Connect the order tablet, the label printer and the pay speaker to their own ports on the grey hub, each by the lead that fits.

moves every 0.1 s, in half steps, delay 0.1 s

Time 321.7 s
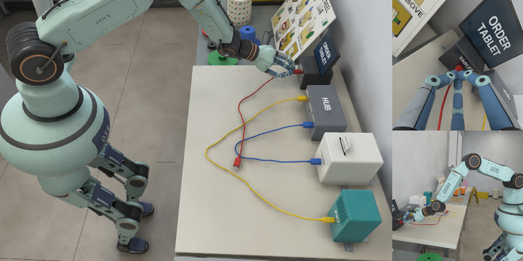C551 R571685471588547498513471405000t500494647i505505647m491506647e472584447

R541498496
R537498497
R522500498
R506502498
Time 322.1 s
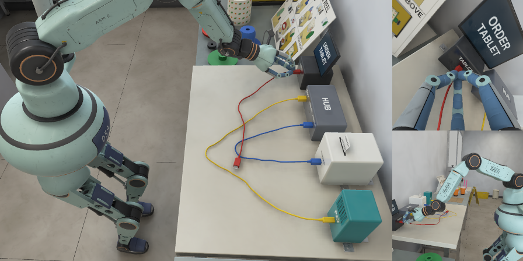C551 R571684471588548498513471405001t500494648i505505646m490506647e472584447

R498506499
R494506500t500506497
hold
R498502501
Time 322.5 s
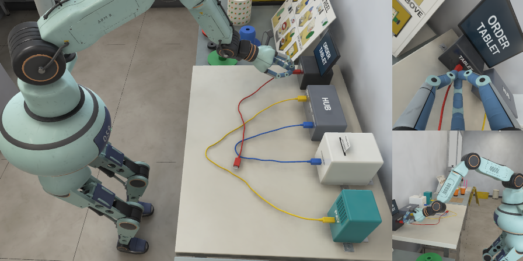C551 R570685471589546498513471405000t500494648i505505647m493505647e472583448

hold
hold
R500500500
R502500499t500500498i500498498m501498498
Rt500492499i507502499m495502499
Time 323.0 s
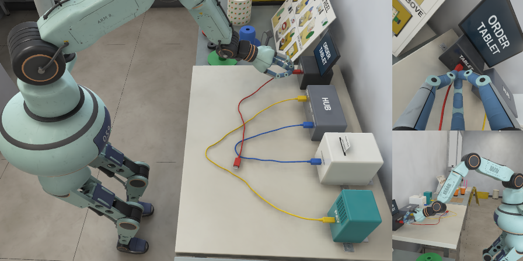C551 R570685471589546498513471405000t500494647i506505647m493506647e472584448

Rt500487499i511505500m491504500
R496494501t500488500m490505501
R487484500i507504501
R472472496500504500500m497502500
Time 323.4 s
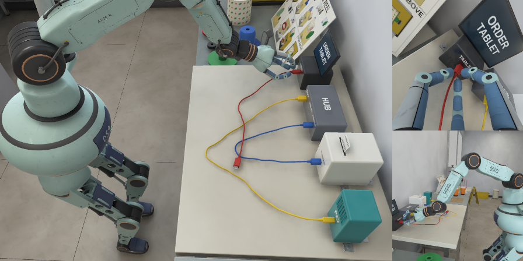C551 R569684471589546498513471405020t500482646i515509646m484509647e471583448

R460462491500510500500m499500500
R451462475498520501500
R449472457497532503500
R453482441497546503500
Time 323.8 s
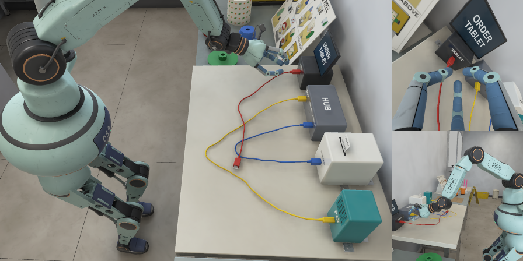C551 R560677467588546488503470405024t500480647i517510647m483510647e467574449

R458490431495554504500
R462496428495556504500
R462498428495556504500
R462500428497556505500
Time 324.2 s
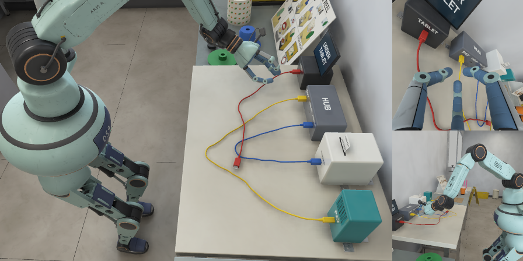C551 R551675451576547455467467411024t500480647i517510647m483510647e465571451

R464502427497556505500
R463502425497558505500
R463502425497558505500
R464500423498558507500
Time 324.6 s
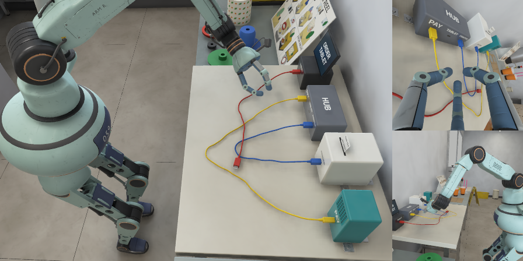C551 R542675434549548428436465432024t500480647i517510647m483510647e466574451

R465500425498556507500
R465502425500556506500
R465508425500554506500
R466518422499554504500
